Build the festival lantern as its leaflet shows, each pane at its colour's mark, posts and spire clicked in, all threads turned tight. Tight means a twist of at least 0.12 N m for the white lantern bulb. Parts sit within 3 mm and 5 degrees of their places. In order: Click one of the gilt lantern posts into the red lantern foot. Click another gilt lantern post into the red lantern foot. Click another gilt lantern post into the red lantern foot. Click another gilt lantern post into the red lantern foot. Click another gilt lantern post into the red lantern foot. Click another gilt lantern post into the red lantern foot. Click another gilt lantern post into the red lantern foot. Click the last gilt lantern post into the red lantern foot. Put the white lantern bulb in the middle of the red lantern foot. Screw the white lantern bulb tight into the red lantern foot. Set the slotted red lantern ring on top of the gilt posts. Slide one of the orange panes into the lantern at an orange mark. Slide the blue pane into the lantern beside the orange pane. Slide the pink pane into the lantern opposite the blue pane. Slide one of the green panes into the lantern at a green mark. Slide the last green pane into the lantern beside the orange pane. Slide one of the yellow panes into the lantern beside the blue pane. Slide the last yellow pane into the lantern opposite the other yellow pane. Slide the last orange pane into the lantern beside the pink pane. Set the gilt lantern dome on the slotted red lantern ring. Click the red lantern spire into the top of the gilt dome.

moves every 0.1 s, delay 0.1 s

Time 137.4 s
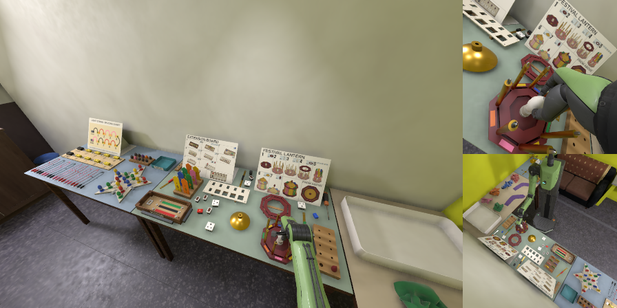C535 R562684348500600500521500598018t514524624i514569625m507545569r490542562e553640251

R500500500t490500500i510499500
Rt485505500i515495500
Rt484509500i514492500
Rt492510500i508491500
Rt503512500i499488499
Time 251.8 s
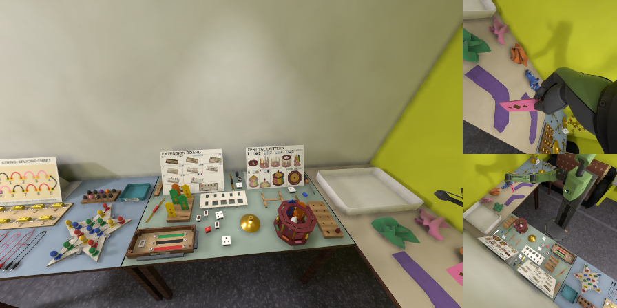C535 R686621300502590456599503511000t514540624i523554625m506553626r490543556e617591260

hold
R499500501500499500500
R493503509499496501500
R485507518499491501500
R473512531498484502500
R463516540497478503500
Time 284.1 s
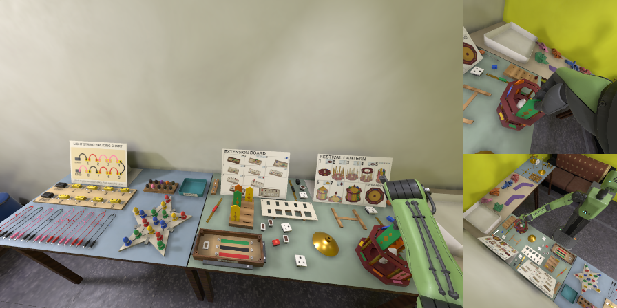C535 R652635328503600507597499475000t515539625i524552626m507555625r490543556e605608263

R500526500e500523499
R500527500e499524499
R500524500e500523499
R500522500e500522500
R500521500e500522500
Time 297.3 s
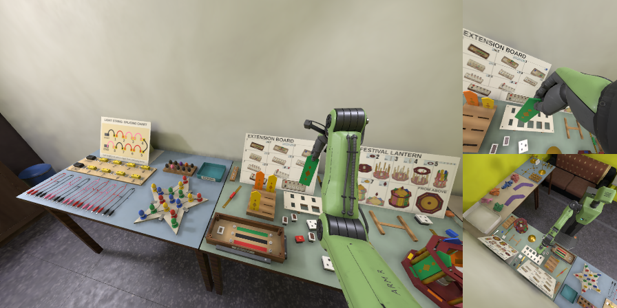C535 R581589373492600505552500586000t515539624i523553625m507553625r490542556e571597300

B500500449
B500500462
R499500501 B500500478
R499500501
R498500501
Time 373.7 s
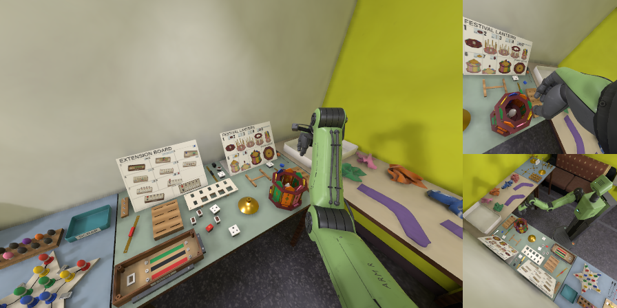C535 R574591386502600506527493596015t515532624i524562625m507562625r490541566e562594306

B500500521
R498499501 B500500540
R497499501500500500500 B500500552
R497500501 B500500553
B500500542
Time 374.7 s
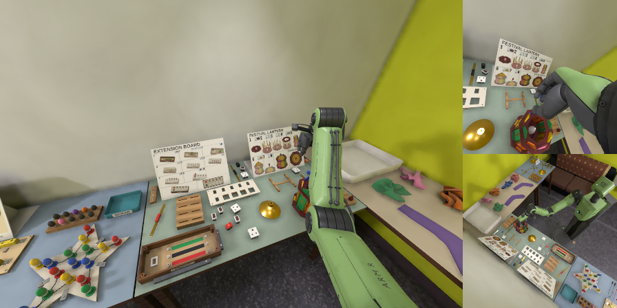C535 R574591386502600507527493596015t515532624i524562625m507562625r490541566e562594306

hold
hold
hold
R497510502500499500500t500499500i500501500m500501500
R494523504499498500500t500497500i500503500m500503500
R489541505498496500500
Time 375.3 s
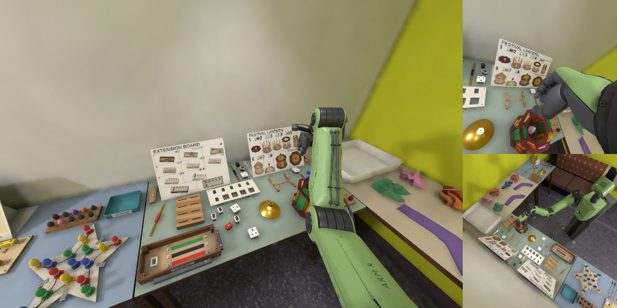C535 R574591386502600507526493596016t515532624i524562625m507562625r490541566e562594306

R485552505498495499500t500496500i500504500m500504500
R483561503498494500500
R482562501499495500500t500496500i500504500m500504500
R480563498499495501500
R479562495499495501500t500496500i500504500m500504500
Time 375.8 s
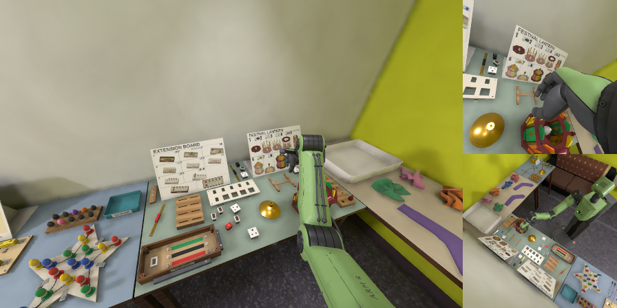C535 R566618388502600503518496598026t515527624i524567625m507567625r490541566e557607299

R479561491498495501500
R479560489498495501500t500496501i500503500m500503500
R481554488499496501500
R483546488499496501500m500502500
R487533490
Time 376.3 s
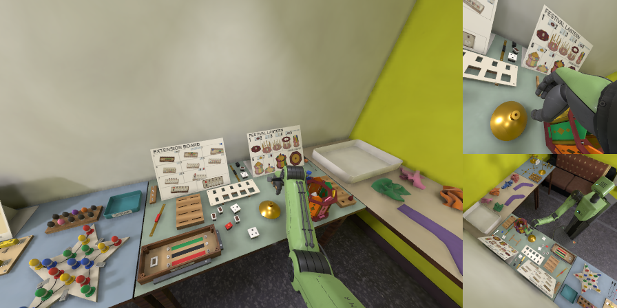C535 R557646384501600501511499599035t515522624i524572625m507572625r490541566e550620288

R491521493500498501500
R495510496
hold
R500500500500500500500
hold
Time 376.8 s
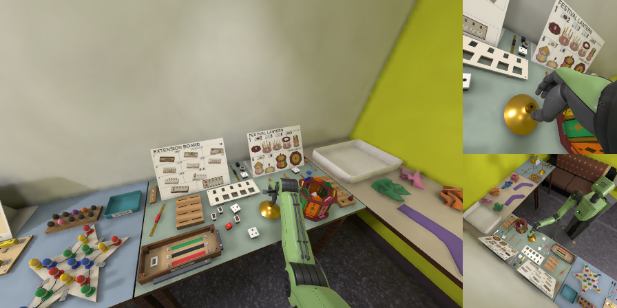C535 R552659380500600500507500600037t515521625i524572625m507573625r490541566e548625284

R501501501
R500507501
R500515500m500499500
R500521500
R500521500t500501500i500499500m500498500
R500517500
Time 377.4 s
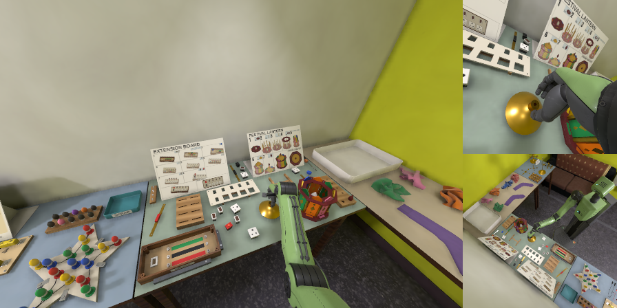C535 R552665380500600500507500600037t515521625i524572625m507572625r490541566e548625283

R500512500t500506500i500496500m500496500
R500507500t500506500i500495500m500495500
R500504500t500506500i500495500m500495500
Rt500506500i500495500m500495500
Rt500506500i500495500m500495500
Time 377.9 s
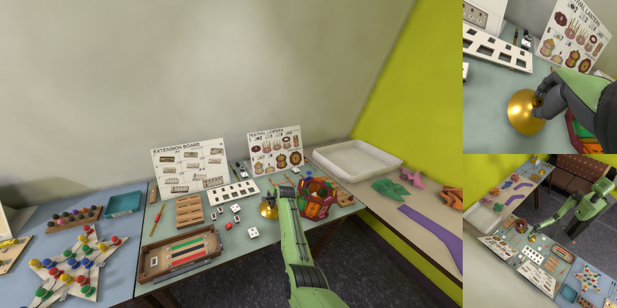C535 R552670380500600500507500600024t515527625i524567625m507566625r490541566e548625283

Rt500505500i500495500m500495500
Rt500500499i500495500m500499500
Rt500506498i499498499m499497499
Rt501515495i498495498m499494497r500500498
Rt502522493i498493497m499491496r500500497
Rt502517495i499493498m500493497
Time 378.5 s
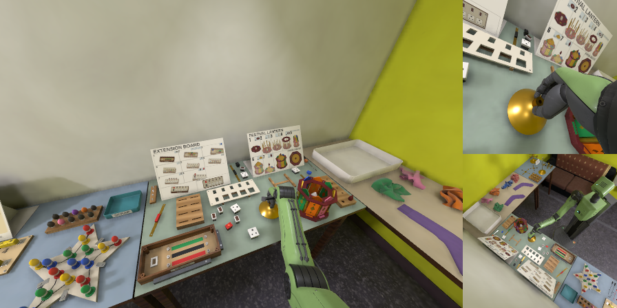C535 R552670380500600500507500600017t515531624i524563625m506563625r490541565e548625283

Rr500500497
Ri499492497m500493497r500500497
R500497500t501516495
R500487501r500501497
R500475501t501517495i498491498m500492497
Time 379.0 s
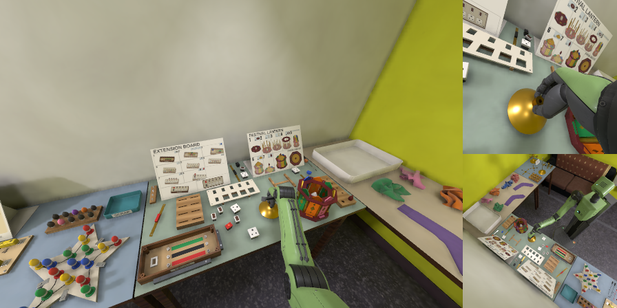C535 R552670380500600500507500600016t515532624i524563625m506563625r490541560e548625283

R500461501r500501497
R500455500t501519494
R500460500t501521493i498489496m500490496r500501498
R500473499
R500487499r500501499
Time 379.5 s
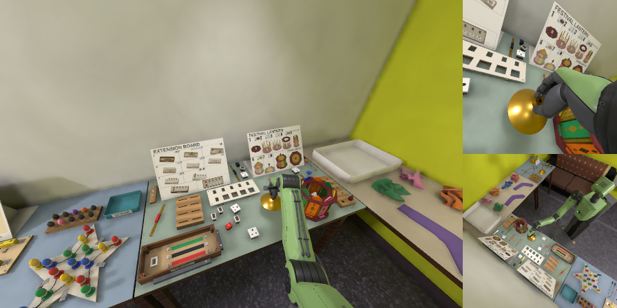C535 R552653380500600500507500600015t515533624i524563626m506563625r490542557e548623285

hold
hold
hold
R501492495
R502484489500501500500
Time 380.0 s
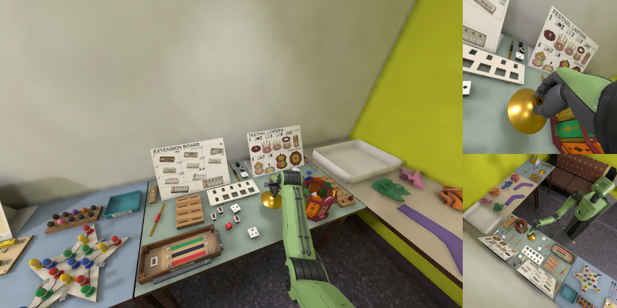C535 R552649380500600500507500600015t515532624i523563625m507563625r490543556e548623286

R503473480
R503466472500502500500
R503462465501502500500
R502463462500502500500
R501469464500502500500
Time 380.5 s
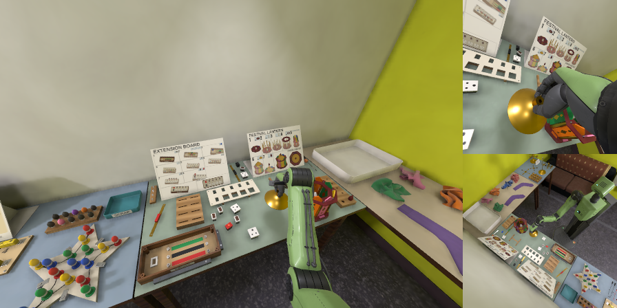C535 R554634367500600502510498599015t515532624i523563625m507563625r490543556e549626282

R501475469
R500484476499501500500
R500490484499501500500
R500495492
hold
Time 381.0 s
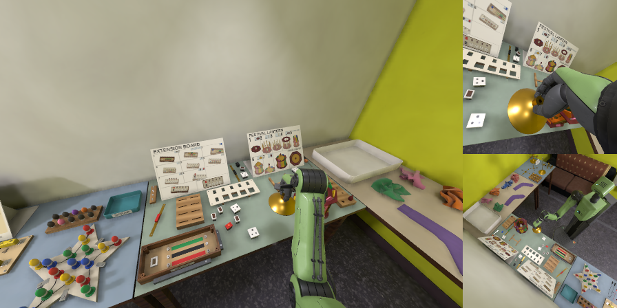C535 R554625355500600502512498599015t515532624i523563625m507563625r490543556e551628279

hold
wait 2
B500500499
B500500491
B500500476
B500500457
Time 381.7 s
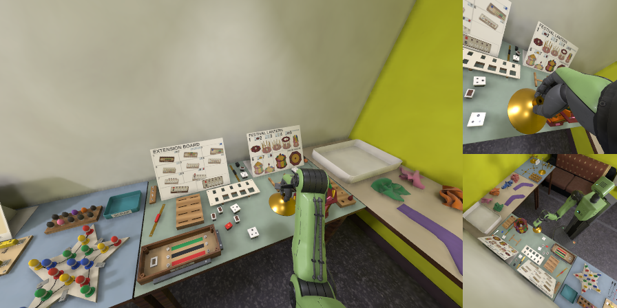C535 R555624354500600501513499599015t515532624i523563625m507563625r490543556e551628279

R501499499 B500500443
R502499499 B500500433
R501499499 B500500429
B500500430
B500500437
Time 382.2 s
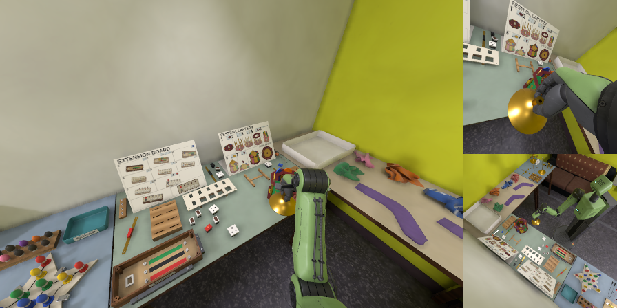C535 R555624354501600501513499599015t515532624i523563625m507563625r490543556e551628279

B500500448
B500500463
R499500500 B500500481
B505500496
R498500501 B516500506
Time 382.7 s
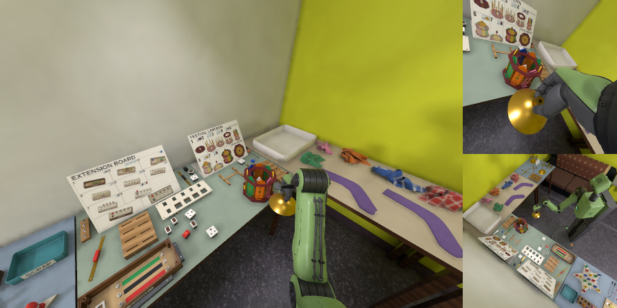C535 R555624354500600501513499599015t515532624i523563625m507563625r490543556e551628279

B530500510
B543501514
B554501517
B562501518
B565501518
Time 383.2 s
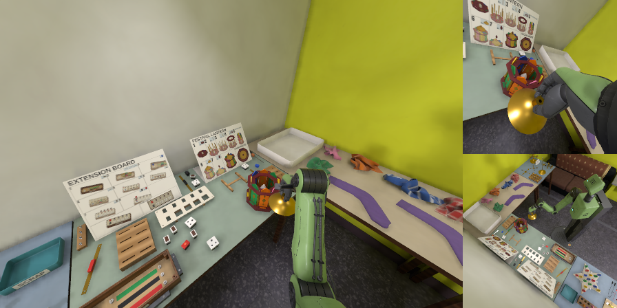C535 R554624354500600501512499599015t515532624i523563625m507563625r490543556e550628279

B564501519
B560501518
B552501515
B540501512
B526500507
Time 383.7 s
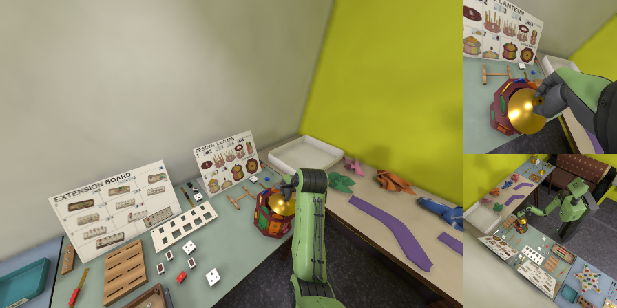C535 R554625354500600501512499599015t515532624i523563625m507563625r490543556e550628278

R500497496
hold
hold
hold
hold
